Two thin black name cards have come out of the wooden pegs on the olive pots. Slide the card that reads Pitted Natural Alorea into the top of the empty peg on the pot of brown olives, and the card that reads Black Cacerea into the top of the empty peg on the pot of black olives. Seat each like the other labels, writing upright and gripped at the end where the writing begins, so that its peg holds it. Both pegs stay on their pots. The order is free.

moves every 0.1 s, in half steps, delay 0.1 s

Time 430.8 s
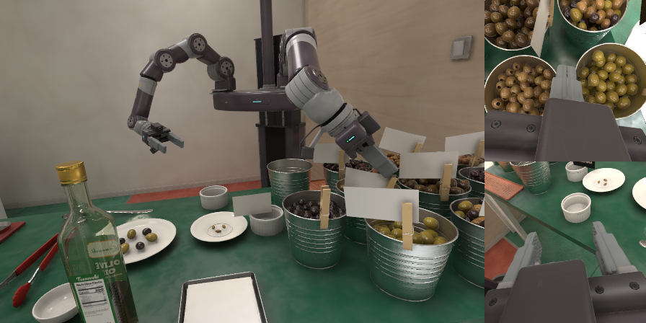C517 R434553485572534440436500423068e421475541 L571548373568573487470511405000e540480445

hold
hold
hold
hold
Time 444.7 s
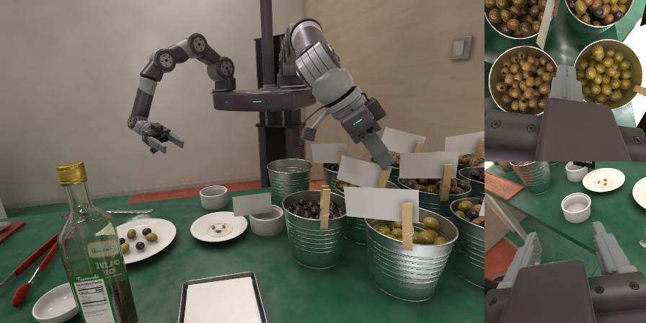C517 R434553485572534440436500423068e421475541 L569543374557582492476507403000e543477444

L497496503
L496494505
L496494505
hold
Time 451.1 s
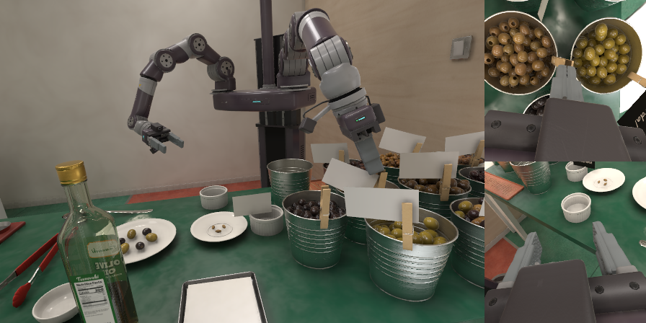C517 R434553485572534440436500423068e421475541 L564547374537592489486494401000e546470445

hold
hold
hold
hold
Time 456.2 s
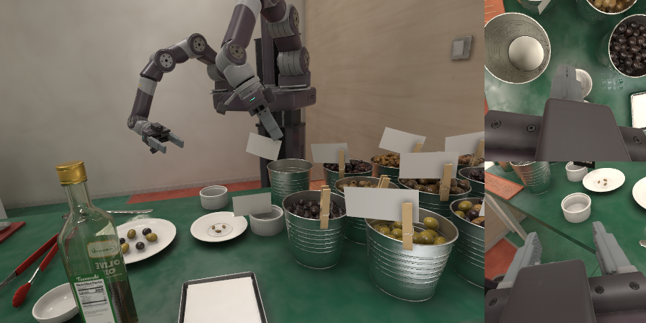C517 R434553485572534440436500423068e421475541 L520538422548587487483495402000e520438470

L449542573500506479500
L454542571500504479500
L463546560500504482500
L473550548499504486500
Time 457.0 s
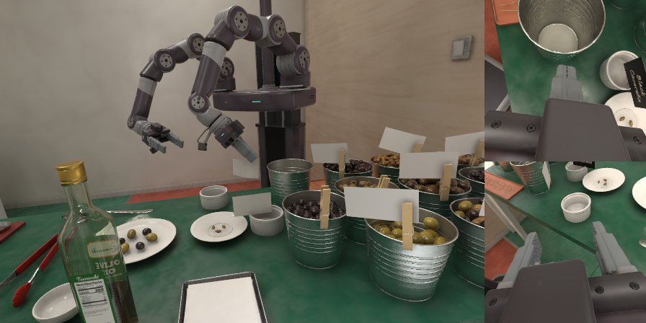C517 R433553485572534440436500423068e421475541 L506559444566574484477500403000e497457478

L512556508
L512556508
L510550506
L509540505
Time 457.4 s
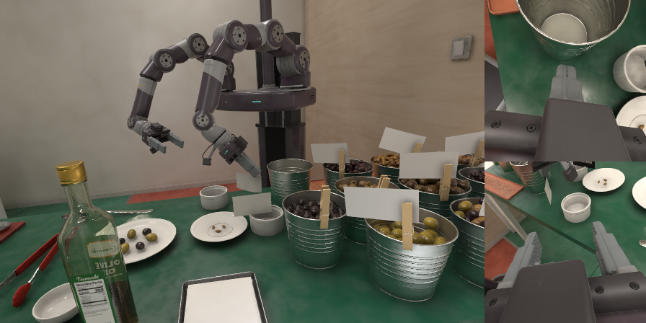C517 R433553485572534440436500423068e421475541 L508572446566574485477500403000e495467476

L505520504
hold
hold
hold
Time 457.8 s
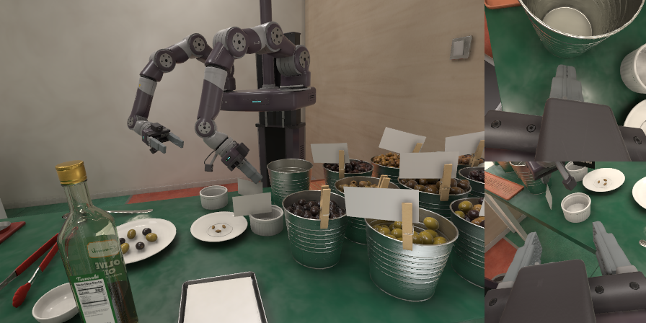C517 R433553485572534440436500423068e421475541 L509576446565574485477500403000e494472476

hold
hold
L503500500
L504500498
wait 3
L502502501
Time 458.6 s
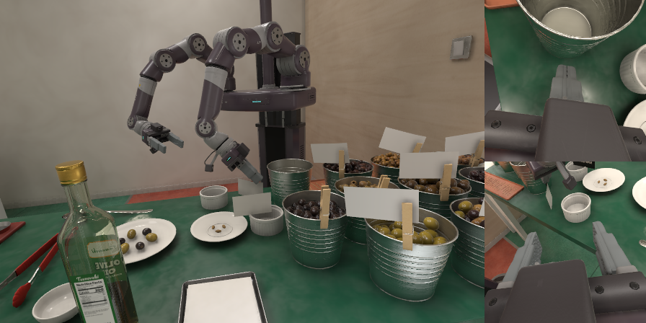C517 R433553485572534440436500423068e421475541 L509576446565574485477500403000e494472475

L502504501
L502504501
L502504501
L503504500
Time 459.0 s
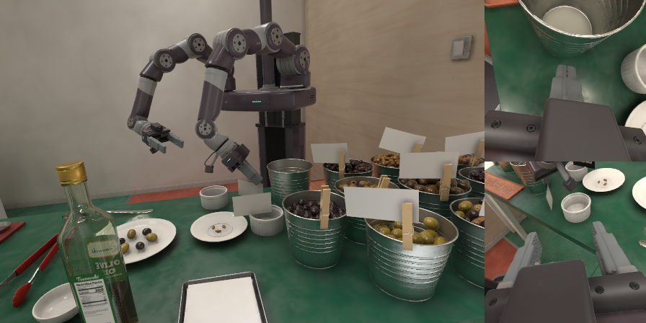C517 R433553485572534440436500423068e421475541 L509577446565574485477500403000e494472475

L501502498
hold
L502500501
hold
hold
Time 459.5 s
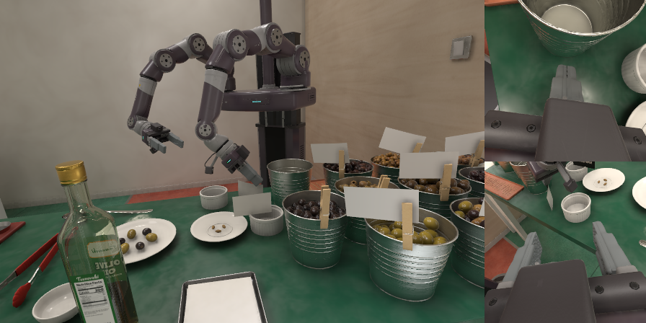C517 R433553485572534440436500423068e421475541 L509578446565574485477500403000e494473475

hold
hold
L502500501
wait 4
L503500500
hold
L502500501
hold
hold
L502500501
hold
L503500500
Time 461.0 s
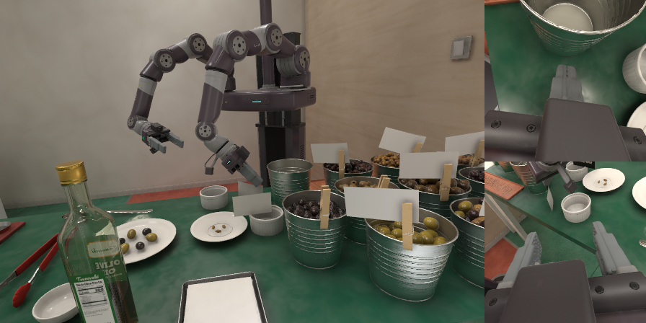C517 R433553485572534440436500423068e421475541 L509579446565574485477500403000e494474475

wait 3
L502500501
L502502501
hold
hold
L503500503
L503500503500500500526
hold
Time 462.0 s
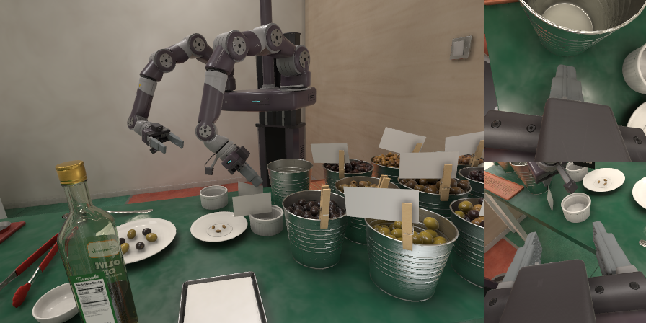C517 R433553485572534440436500423068e421475541 L509579446565574484477500403002e494474475

hold
hold
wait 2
L502496501
L502482501
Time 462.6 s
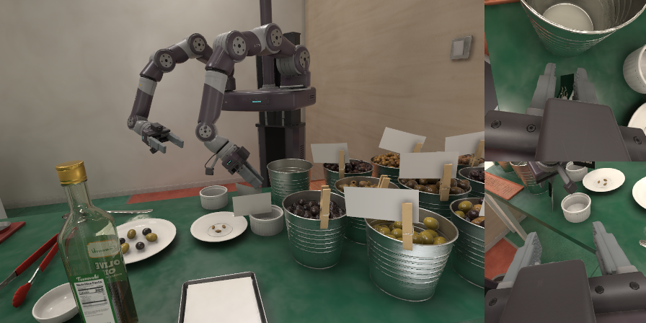C517 R433553485572534440436500423068e421475541 L509579446565574484477500403026e494474475

L502468501
L501462498
L500458497
L497446495
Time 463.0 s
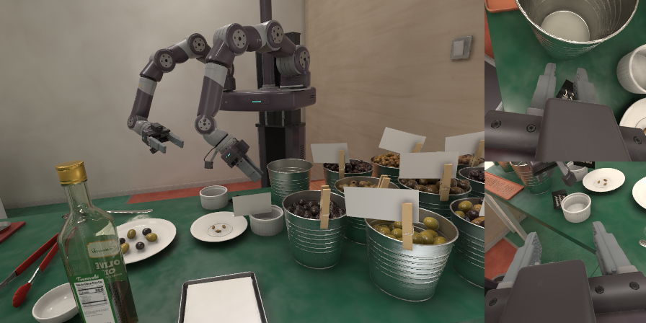C517 R433553485572534440436500423068e421475541 L509573445565574484477500403026e494469476

L492436491
L491428486500500500500
L492428488
L494440489
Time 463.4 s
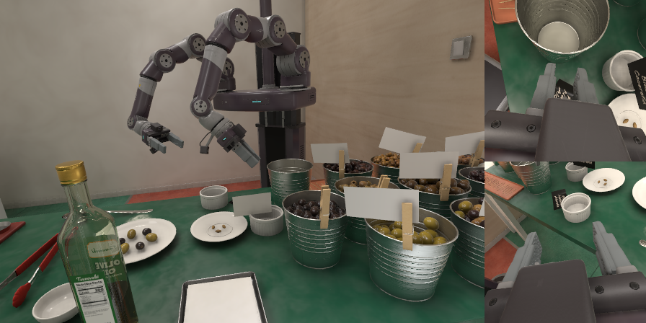C517 R433553485572534440436500423068e421475541 L507559443565574484477499403026e497459477

L497458492
L498478496
hold
hold
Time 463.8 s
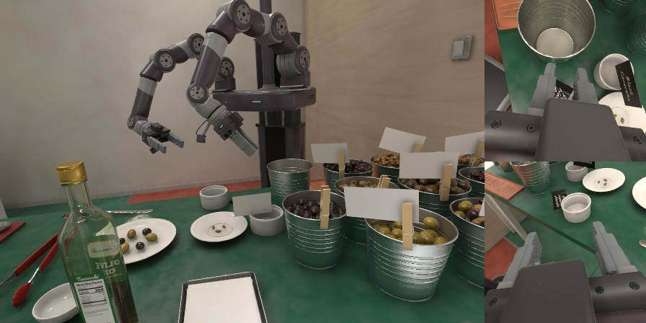C517 R433553485572534440436500423068e421475541 L506551442565574484477500403026e499453478

hold
L515486486
L528470468
L539456449
L547446437
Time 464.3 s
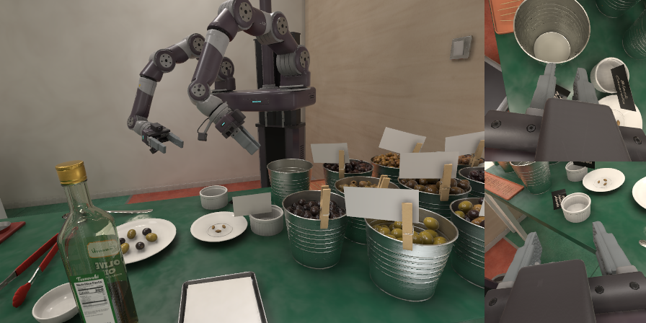C517 R433553485572534440436500423068e421475541 L508548438565574484477500403026e501451477

L554446433
L559450430500500503503
L563460428500498506500
L568472426499498507500
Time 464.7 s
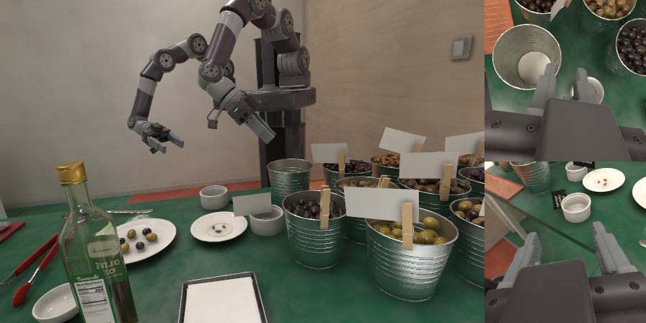C517 R433553485572534440436500423068e421475541 L520538424564575485477500403029e511444471

L570486426498496511500
L573498429500496516500
L573506429500496516500
L573508429500496516500
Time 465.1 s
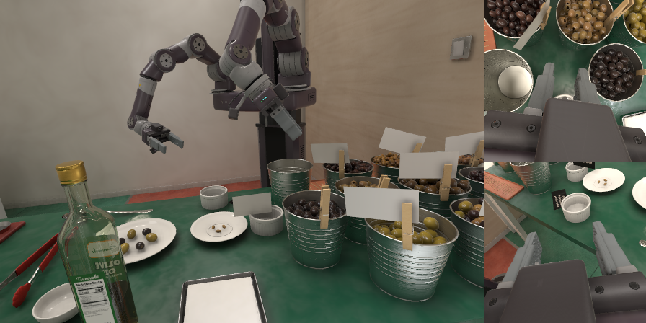C517 R434553485572534440436500423068e421475541 L535534408558580487480498402029e523443464

L572508430500496516500
L573508429498496517500
L573508429498496517500
L572508430500494516500
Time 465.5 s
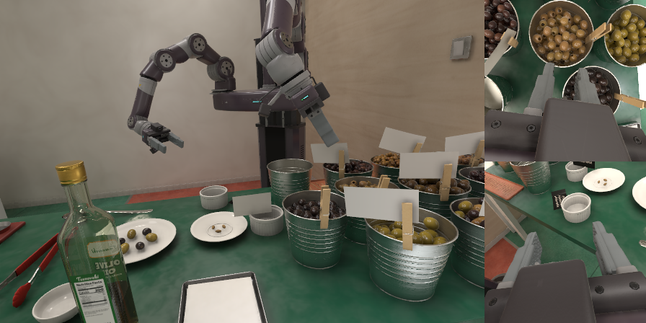C517 R434553485572534440436500423068e421475541 L551536392548587489484496401029e535448456

L565510435498496514500
L556516445498498511500
L541526462498498509500
L527536476
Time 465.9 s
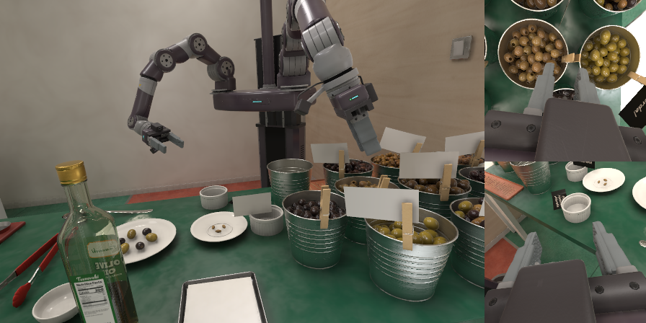C517 R434553485572534440436500423068e421475541 L565538378539591490488495401029e546460448

L517538483
L509534489
L505520497
L502506501
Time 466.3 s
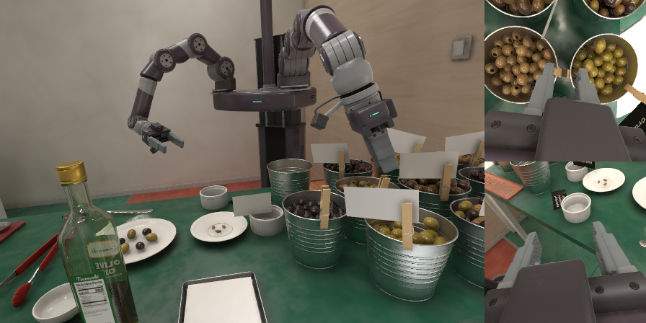C517 R434553485572534440436500423068e421475541 L570546374538592490489494401029e549470445

hold
hold
hold
L500498503
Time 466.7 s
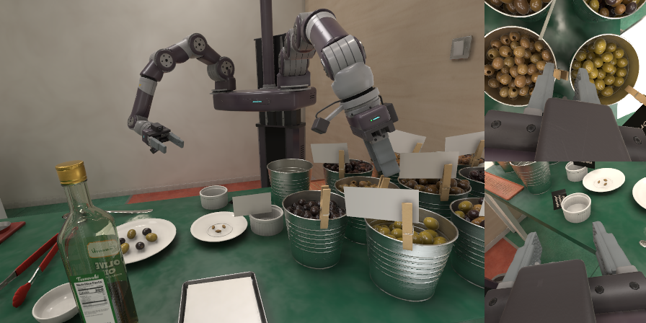C517 R434553485572534440436500423068e421475541 L570547374538592490488494401029e549471445

hold
L499496504
hold
hold
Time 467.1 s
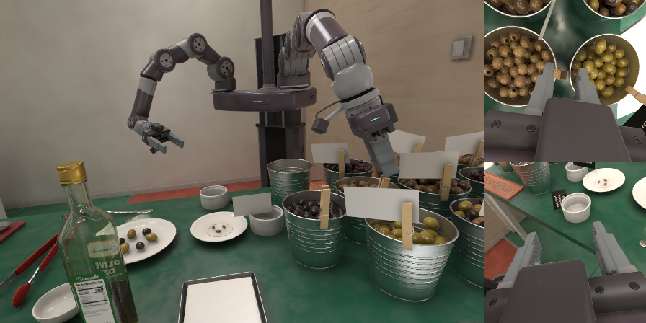C517 R434553485572534440436500423068e421475541 L570547374538592490488494401029e549471445

hold
hold
hold
hold
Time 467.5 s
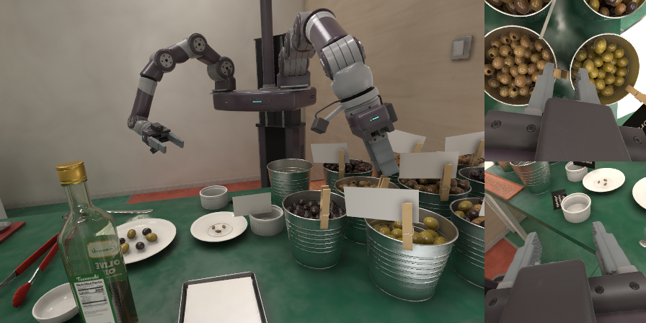C517 R434553485572534440436500423068e421475541 L570547374538592490488494401029e549471445

L502504504
L502510504
L503512503
L502510501
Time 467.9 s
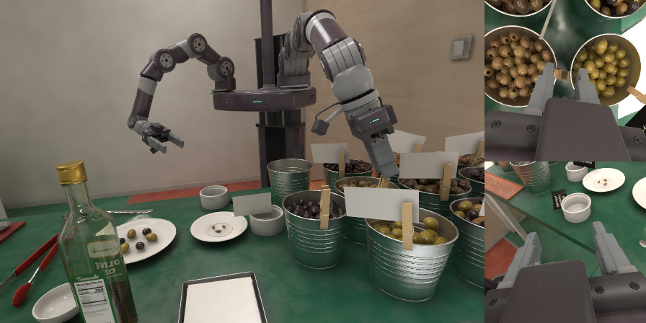C517 R434553485572534440436500423068e421475541 L570548374538592490488494401029e549472445

L503510503
L502510504
hold
hold
